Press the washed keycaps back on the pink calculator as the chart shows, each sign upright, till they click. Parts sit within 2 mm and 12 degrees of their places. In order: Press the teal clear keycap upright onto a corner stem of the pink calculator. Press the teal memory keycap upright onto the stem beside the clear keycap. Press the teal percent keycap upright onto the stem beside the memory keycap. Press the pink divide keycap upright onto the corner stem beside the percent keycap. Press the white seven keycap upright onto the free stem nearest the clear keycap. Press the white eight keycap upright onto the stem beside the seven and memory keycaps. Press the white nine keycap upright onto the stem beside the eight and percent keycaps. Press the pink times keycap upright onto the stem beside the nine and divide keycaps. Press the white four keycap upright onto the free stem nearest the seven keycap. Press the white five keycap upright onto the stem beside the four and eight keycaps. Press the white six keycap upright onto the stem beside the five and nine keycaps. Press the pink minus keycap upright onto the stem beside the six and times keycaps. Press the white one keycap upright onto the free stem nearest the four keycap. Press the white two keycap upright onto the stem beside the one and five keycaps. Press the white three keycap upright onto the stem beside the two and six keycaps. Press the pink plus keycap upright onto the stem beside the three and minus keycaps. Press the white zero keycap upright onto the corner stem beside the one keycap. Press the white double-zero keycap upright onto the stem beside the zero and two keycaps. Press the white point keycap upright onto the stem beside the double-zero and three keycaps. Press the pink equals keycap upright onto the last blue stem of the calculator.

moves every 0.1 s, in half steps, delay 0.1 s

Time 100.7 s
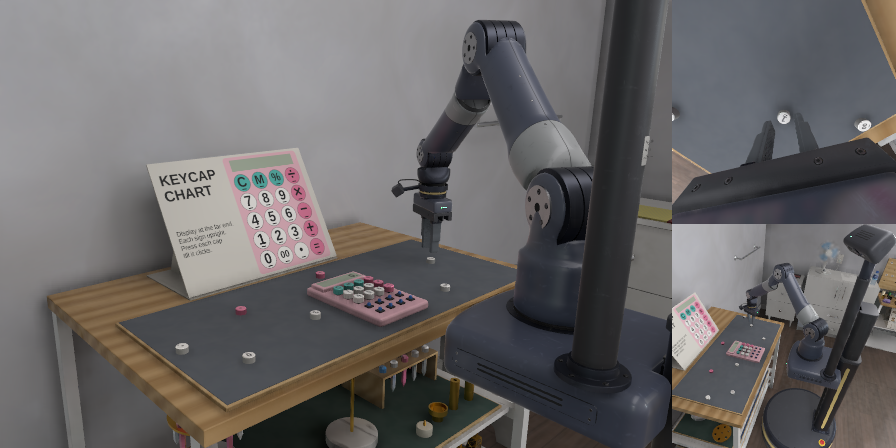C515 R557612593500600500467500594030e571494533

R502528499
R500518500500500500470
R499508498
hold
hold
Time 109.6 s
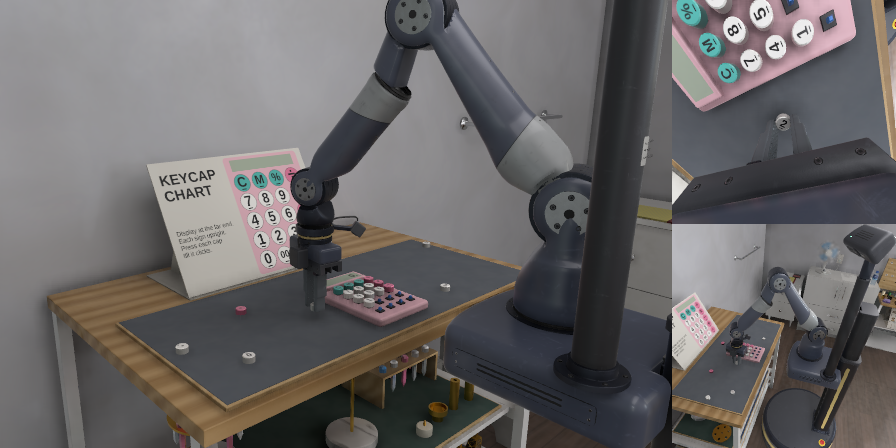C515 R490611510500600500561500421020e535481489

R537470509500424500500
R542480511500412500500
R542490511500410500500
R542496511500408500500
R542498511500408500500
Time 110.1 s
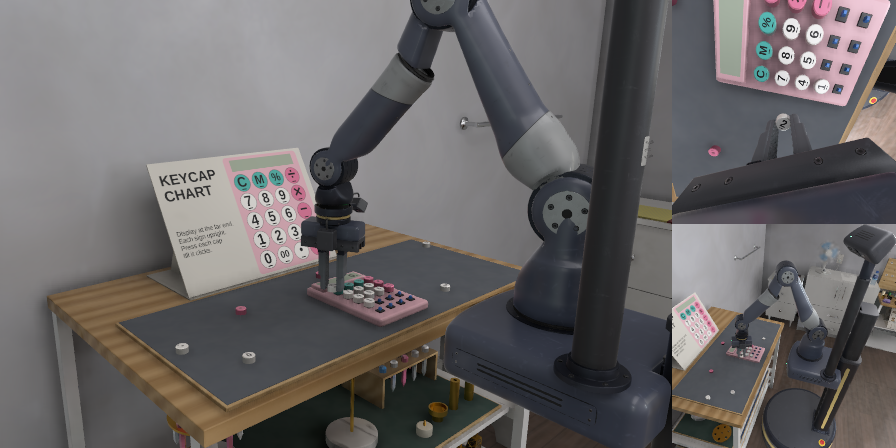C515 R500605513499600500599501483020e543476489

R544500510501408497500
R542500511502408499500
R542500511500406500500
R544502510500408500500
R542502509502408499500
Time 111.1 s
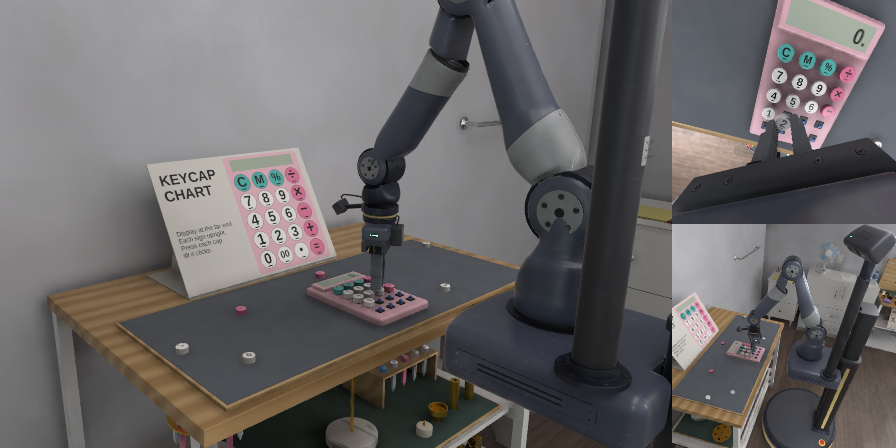C515 R521606518500600500514500599020e552472493

R507500501500488500500
hold
R502498499500500500500
hold
R500502500
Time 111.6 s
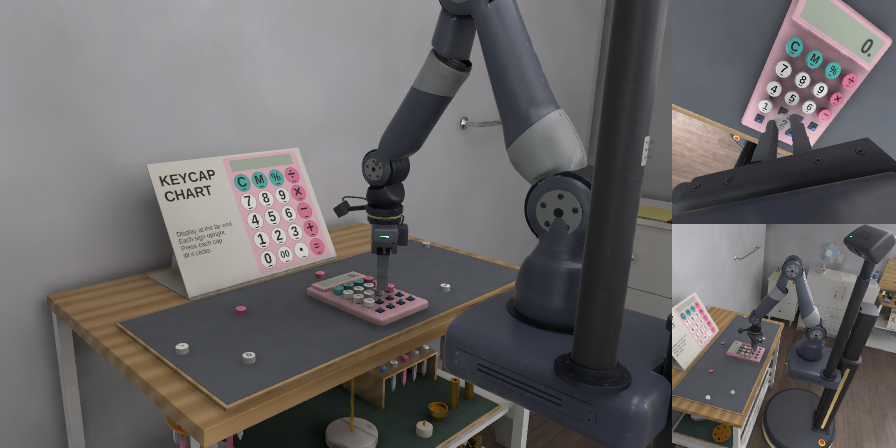C515 R522606518500600500505500600020e553472493

R499510503500498500500
R499516503
R500520500
R502520499
R502516499
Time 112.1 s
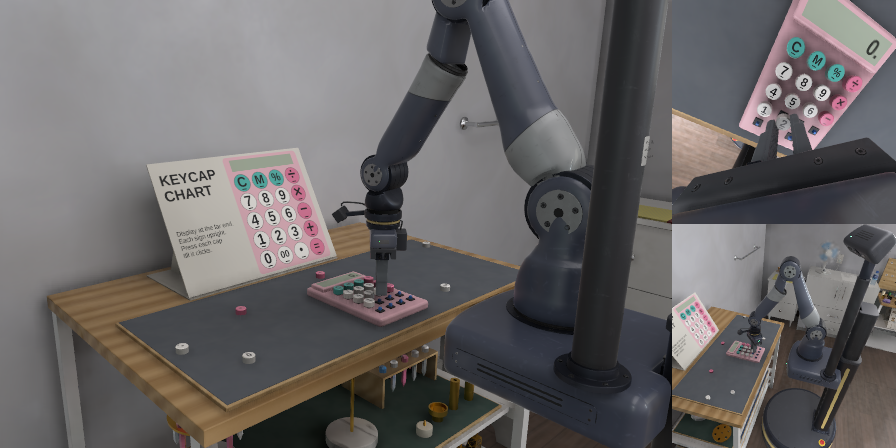C515 R521609519501600500504500600020e550474495

R502514499
R500516500
R501520502
R501516502
hold
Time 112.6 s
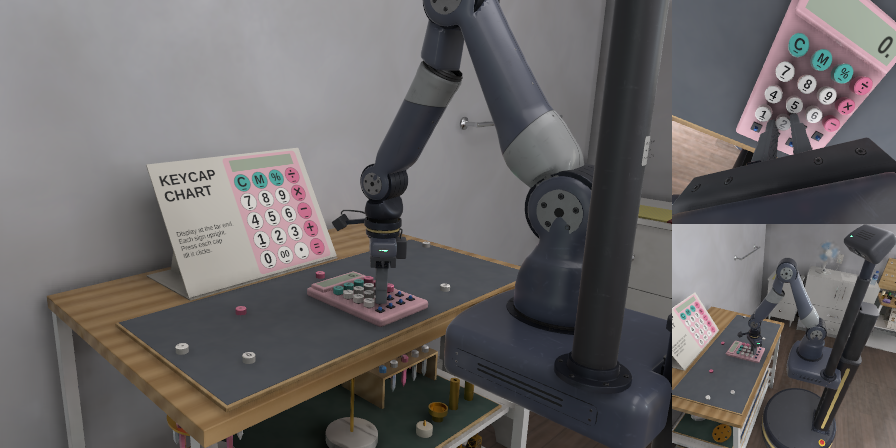C515 R521613518500600500504500600020e548476497

R501514502500498500500
hold
R501512502500500500500
hold
R501506502
R501500502500500500510
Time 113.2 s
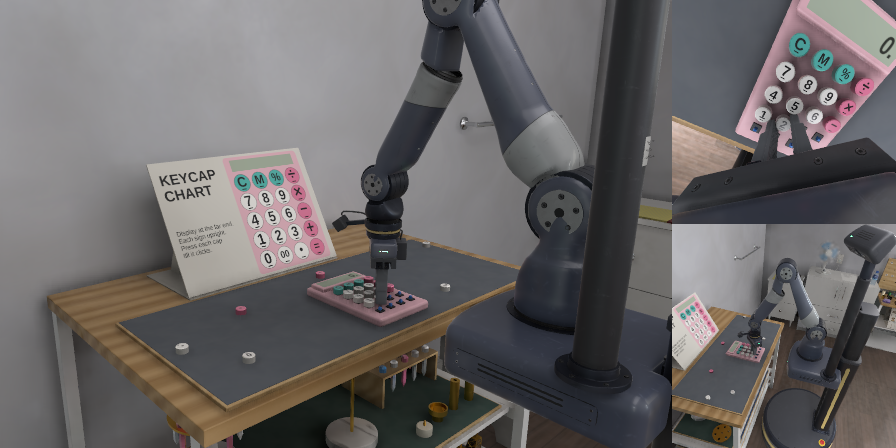C515 R521613518500600500504500600020e548476497

R501500502500500500506
hold
hold
R502496499
R502484499
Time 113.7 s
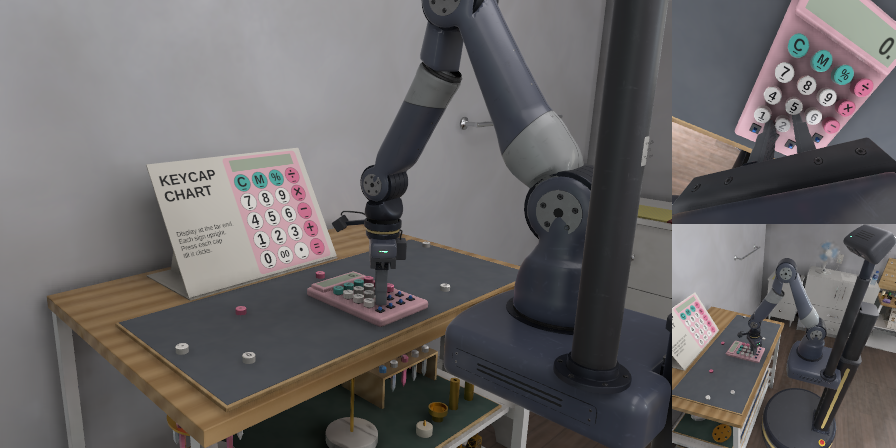C515 R521613519500600500504500600026e548476497

R504472500500502500504
R514470508500512500500
R528474521500526500500
R551480538500550500500
R570484553500570500500
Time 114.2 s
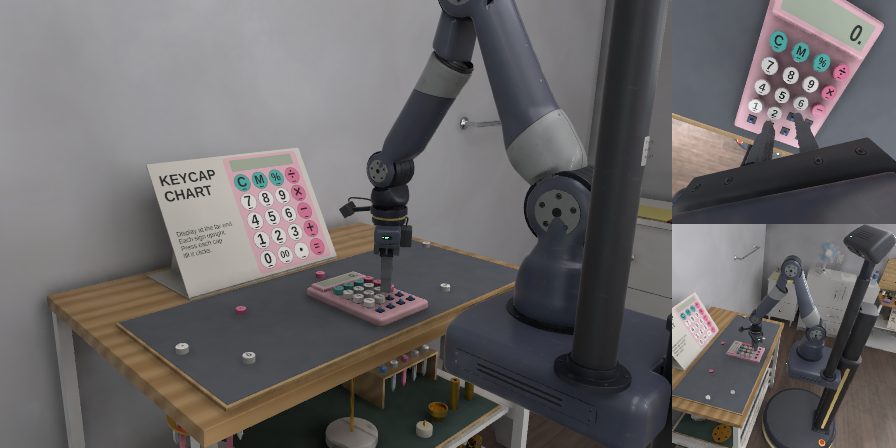C515 R525607522500600500518500598030e553473495

R578492560500578500500
R581500560500580500500
R584508561500582500500
R581510560502580499500
R571512555501572497500
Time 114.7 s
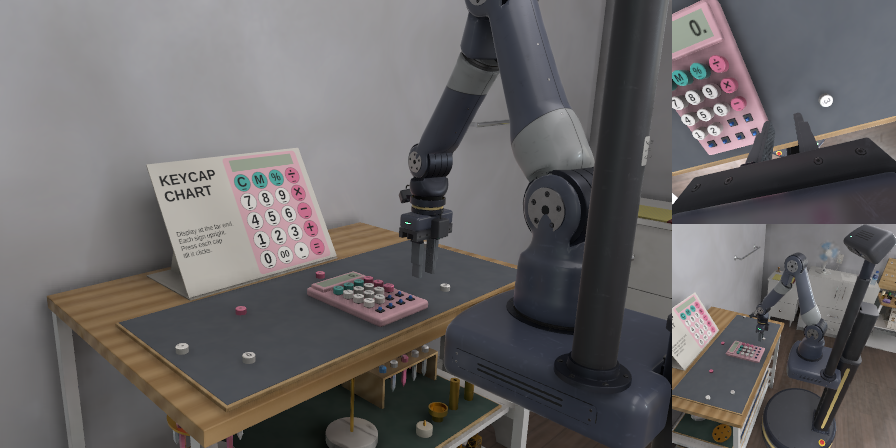C515 R547606538499600499580501560030e565472502

R559510545501558497500
R542510531502542499500
R524506519500526500500
R511502508
R504500503502502499500
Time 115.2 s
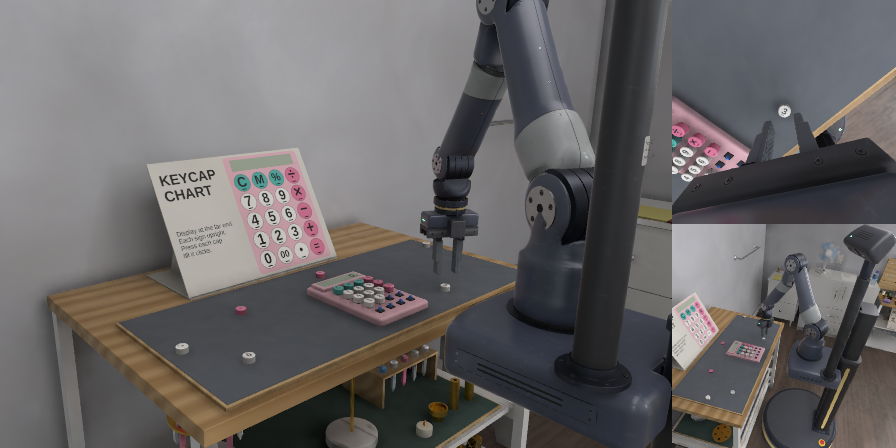C515 R558609547500600499597500522030e571474510

hold
R500500500500500500500
R502500499
R502502499
R502512499
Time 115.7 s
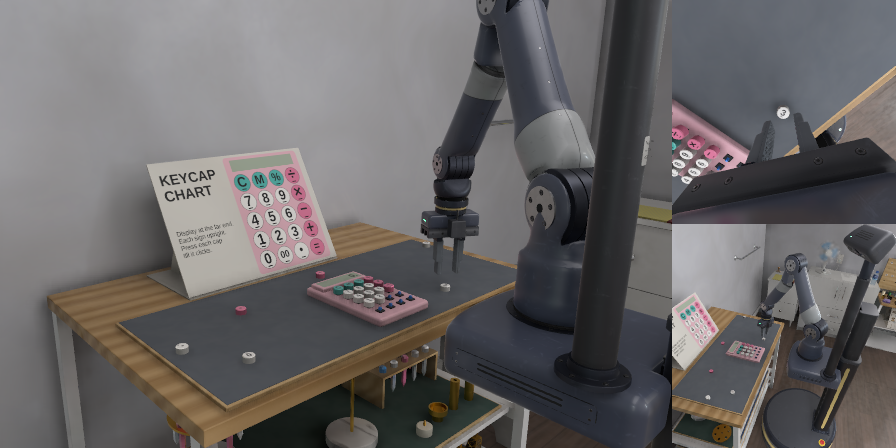C515 R559609547500600500598500522030e572474510

R500524500
R500532500
R500534500
R500528500
R502518499500500500470
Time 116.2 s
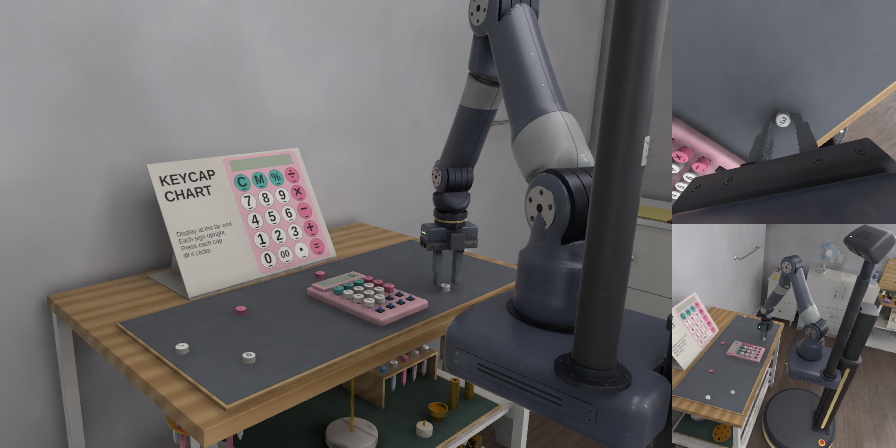C515 R559616547500600500598500522030e570478515

R501508497
hold
hold
R500496500
R500484500
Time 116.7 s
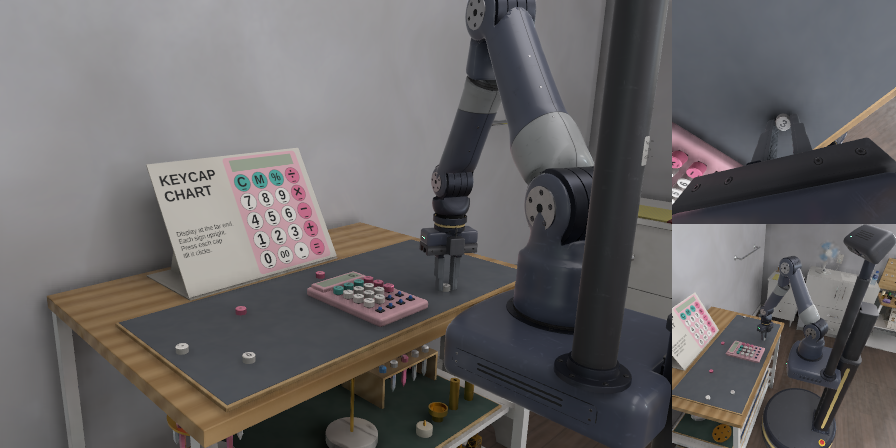C515 R559618547500600500598500522020e569480517

R499468498500498500500
R492456490500488500500
R479454482500474500500
R459460468500452500500
R442470457500432500500
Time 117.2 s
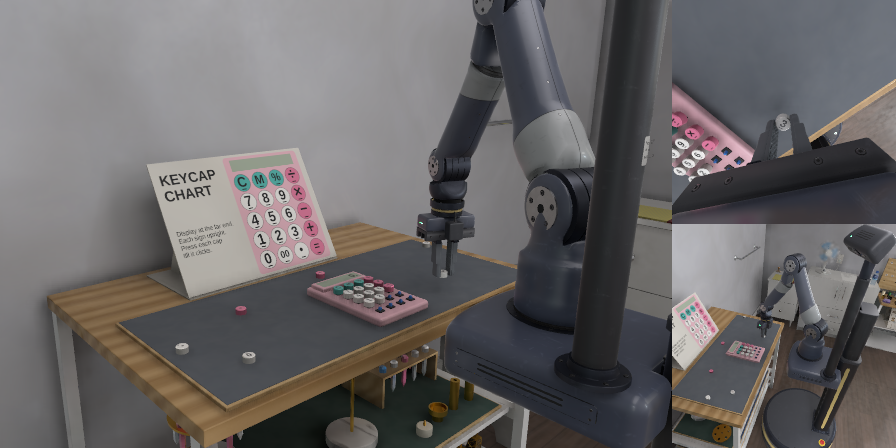C515 R555608544500600500593500536020e570474510

R434482450500422500500
R434492450498420501500
R434500450498418501500
R434504450498420501500
R441504455500430500500
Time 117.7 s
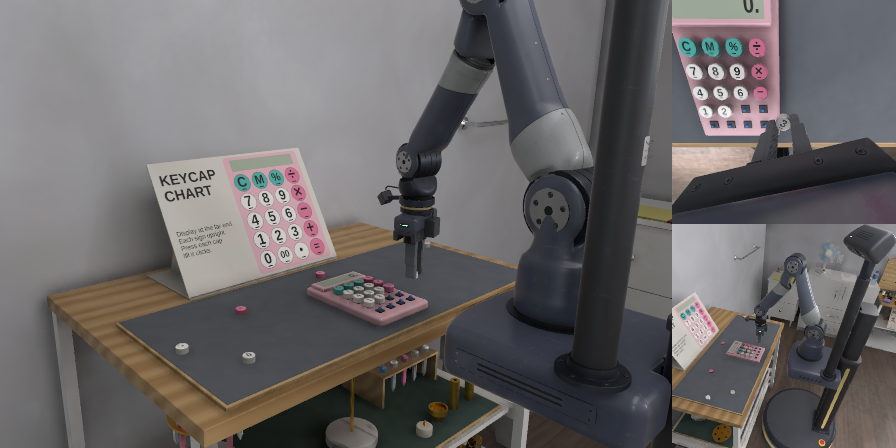C515 R535605530501600500538500593020e560471498

R452502462501442502500
R468502474499460503500
R482502485498476501500
R492500493
hold
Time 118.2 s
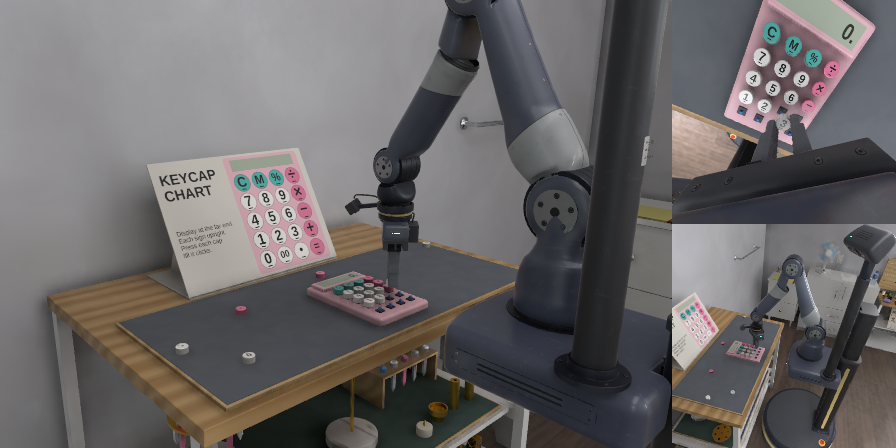C515 R527606523500600500505500600020e555472495

R500500500501500502500
hold
R503498501500500500500
R503498501
hold
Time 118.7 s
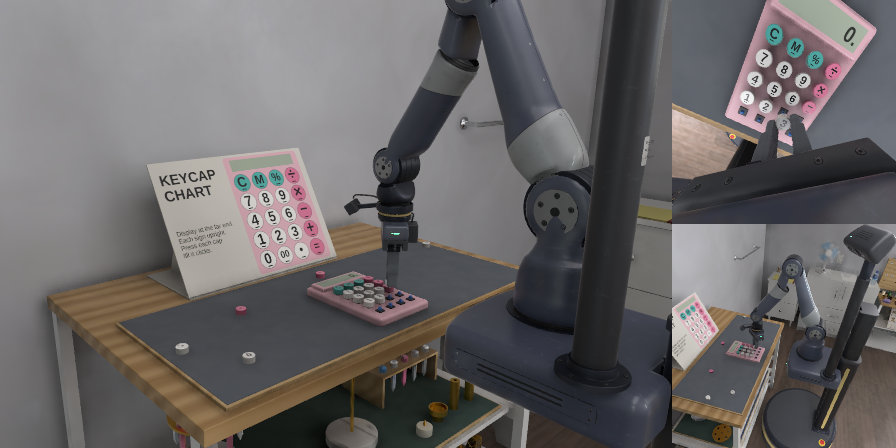C515 R527606523500600500505500600020e556472495

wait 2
R500510500
R500518500
R500520500
R500520500
R500518500
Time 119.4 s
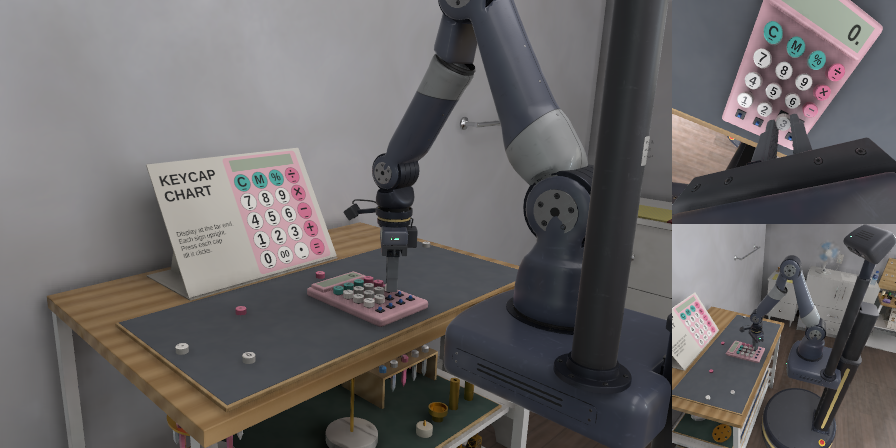C515 R527610523500600500505500600020e553474498

R502516499
R502516499
R500518500
R501516502
hold
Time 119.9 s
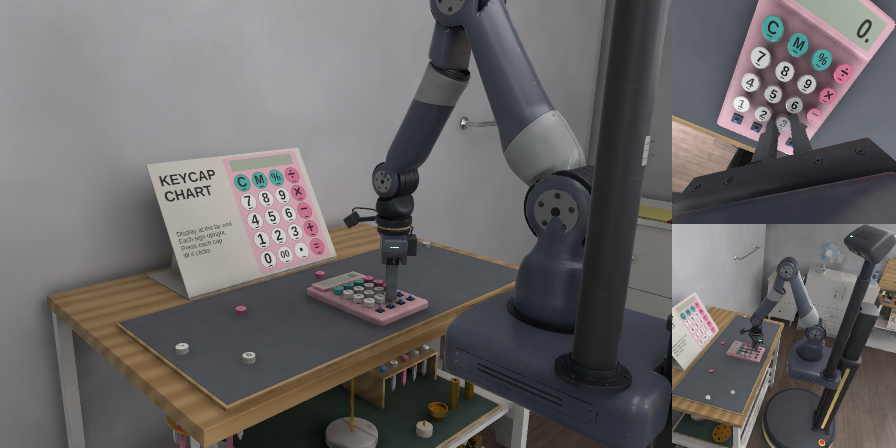C515 R527613523500600500505500600020e551476500

hold
hold
R501506502
R501502502500500500510
R501500502500500500506
hold
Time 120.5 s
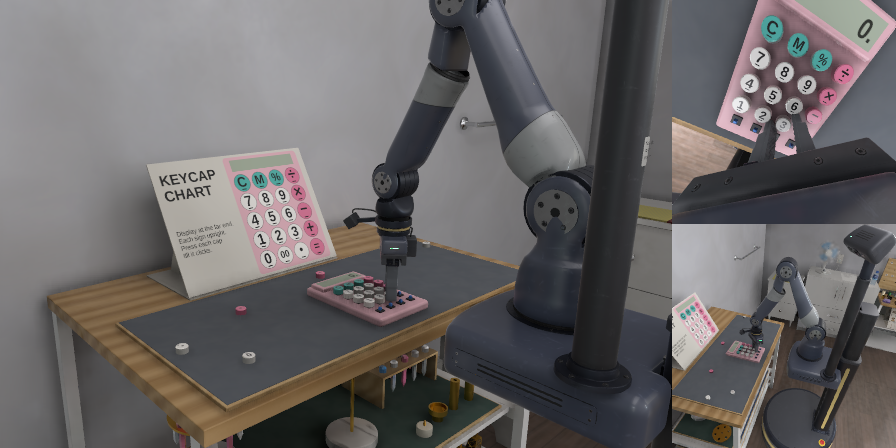C515 R527613523500600500505500600029e551476500

R502498499
R502496499
R502484499
R500472500500496500504
R492470511500486500500
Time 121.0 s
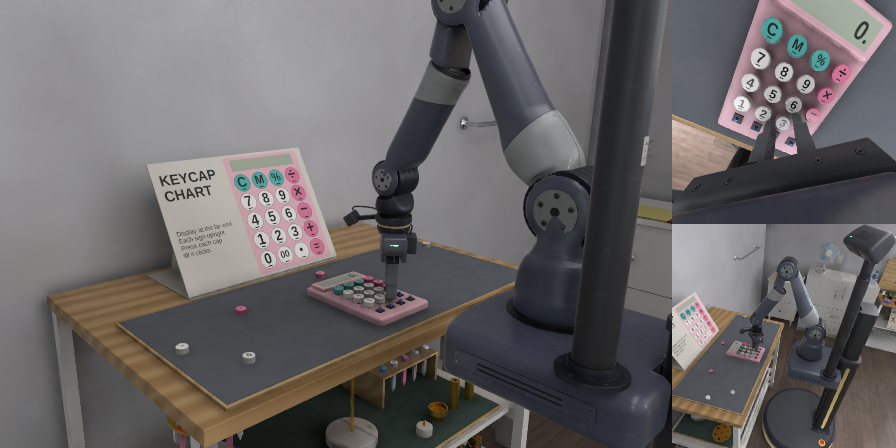C515 R527610523500600500504500600028e553474498

R480474527500472500500
R464480547500450500500
R449484565500428500500
R440490574500418500500
R439496577500416500500
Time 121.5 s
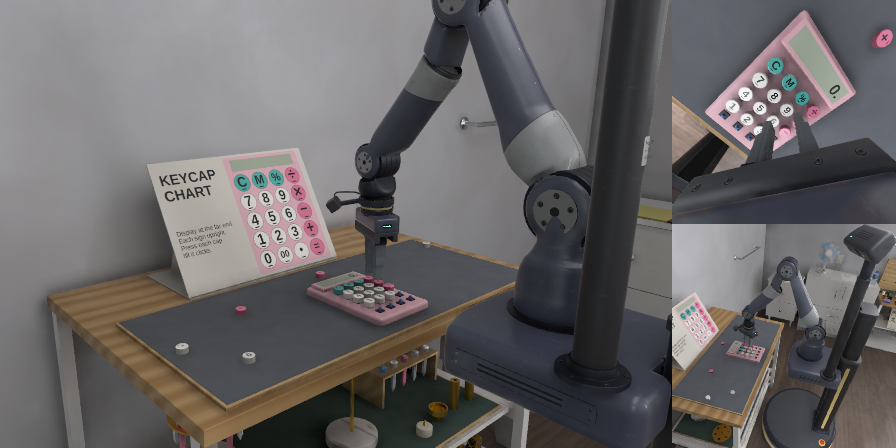C515 R515605537500600499453501588030e550477502

R439500577502414499500
R439502577503412501500
R438506578501414502500
R440510574500418500500
R447512566500426500500
